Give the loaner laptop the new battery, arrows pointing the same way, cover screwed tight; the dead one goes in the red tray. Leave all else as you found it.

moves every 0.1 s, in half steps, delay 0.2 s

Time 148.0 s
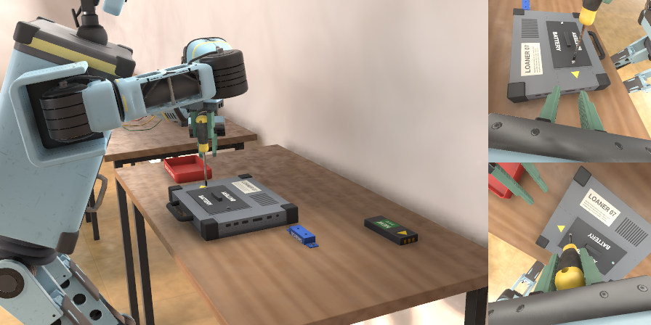C516 R468594653502600503584500446033e486540576 L466615684503565424400501496030e388585739

R501500498500618500500
R501500498497618501500
R500500500497618501500
R498500499497606501500
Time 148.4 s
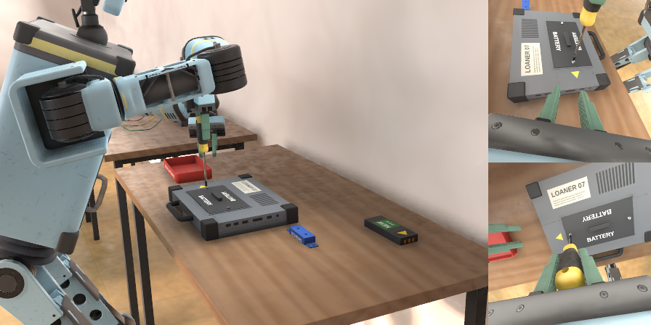C516 R468594652504600502522501402033e485538577 L466615684503565424400501496030e388585739

R498508499500564500500
R500514500500522500500
hold
hold
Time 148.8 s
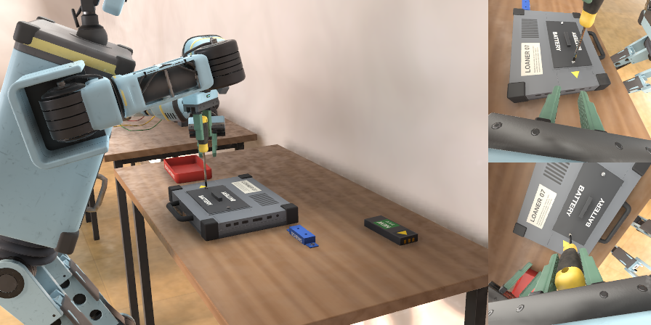C516 R468595652504600499452501412033e484536578 L466615684503565424400501496030e388585739

R500506500500492500500
R500506500500450500500
R500506500503406499500
R500506500503384499500
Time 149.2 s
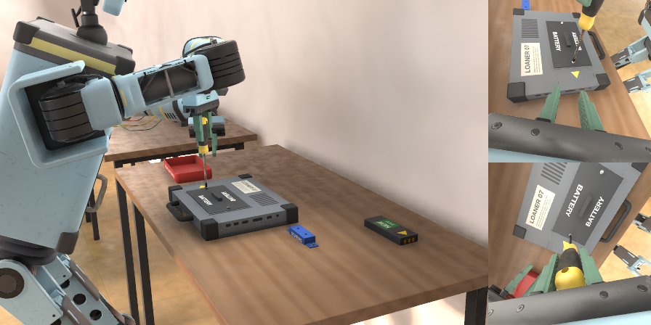C516 R468595652504600499452501412033e484536578 L466615684503565424400501496030e388585739

R501506503500380500500
R499506502500380500500
R499506502501380498500
R498506499503382499500
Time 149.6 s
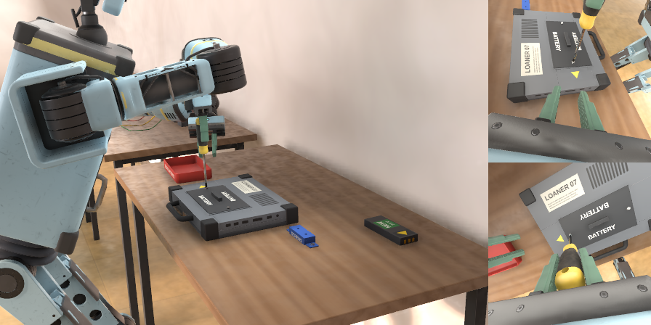C516 R468596653504600501527500404033e485539577 L466615684503565424400501496030e388585739

R500506500503384499500
R500504500500386500500
R500504500500386500500
R498504499503384499500
